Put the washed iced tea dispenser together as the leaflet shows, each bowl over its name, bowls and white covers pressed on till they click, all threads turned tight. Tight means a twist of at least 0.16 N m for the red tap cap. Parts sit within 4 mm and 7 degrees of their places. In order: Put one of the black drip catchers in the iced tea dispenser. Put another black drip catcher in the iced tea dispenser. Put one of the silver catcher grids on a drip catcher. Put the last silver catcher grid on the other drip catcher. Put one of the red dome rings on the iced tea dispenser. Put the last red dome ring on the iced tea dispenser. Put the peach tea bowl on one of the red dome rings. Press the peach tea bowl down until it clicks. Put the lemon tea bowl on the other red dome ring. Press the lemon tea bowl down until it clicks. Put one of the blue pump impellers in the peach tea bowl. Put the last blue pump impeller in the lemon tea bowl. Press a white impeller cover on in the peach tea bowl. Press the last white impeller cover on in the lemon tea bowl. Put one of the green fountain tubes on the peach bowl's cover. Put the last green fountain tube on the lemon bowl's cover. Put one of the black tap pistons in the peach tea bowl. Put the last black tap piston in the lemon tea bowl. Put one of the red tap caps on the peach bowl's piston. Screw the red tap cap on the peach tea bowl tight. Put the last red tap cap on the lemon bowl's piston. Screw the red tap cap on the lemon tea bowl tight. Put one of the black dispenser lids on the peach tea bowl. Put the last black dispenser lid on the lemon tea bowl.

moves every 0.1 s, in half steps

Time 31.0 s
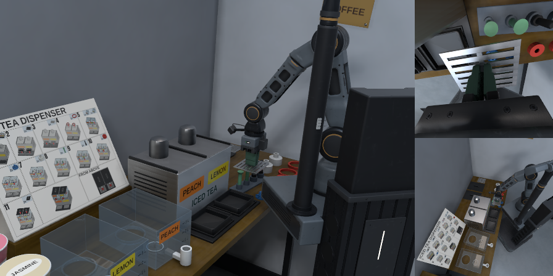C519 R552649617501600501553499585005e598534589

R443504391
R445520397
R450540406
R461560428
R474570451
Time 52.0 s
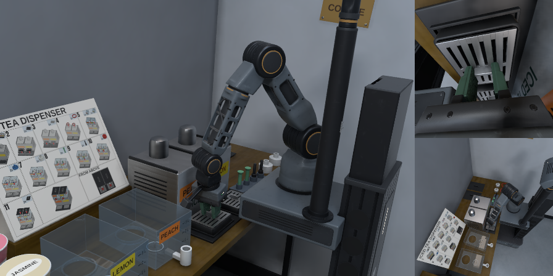C519 R515670561512597520415500553027e546547566

R500512500
hold
R500502500
hold
hold
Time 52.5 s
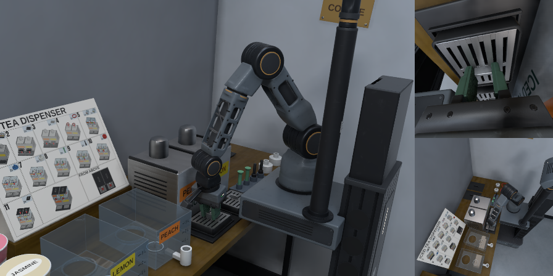C519 R515671561513597520415500553027e545548566

R500502500498500501510
R500502500500500500508
R500502500500500500500
hold
R500490500
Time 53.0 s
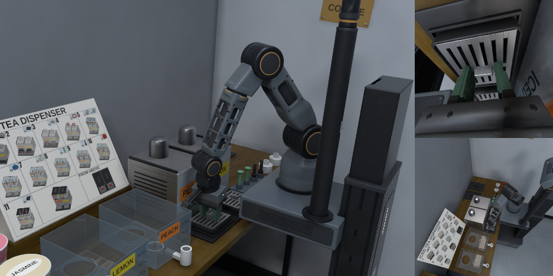C519 R515671561513597520415500553035e545548566

R500470500
R500442500500500500540
R501410502500500500540
R500388503500500500540
R501378504500502500540
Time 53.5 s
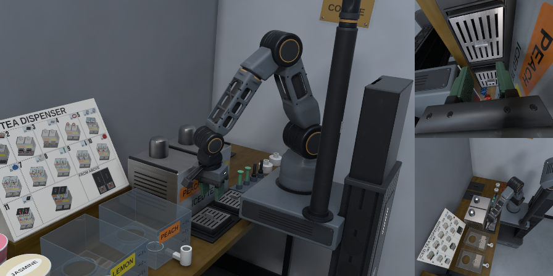C519 R515650561512597520415500553045e558539571

R506378513500502500540
R513382528497504500540
R524396553497508500536
R534418578498510501500
R544448596498510501500
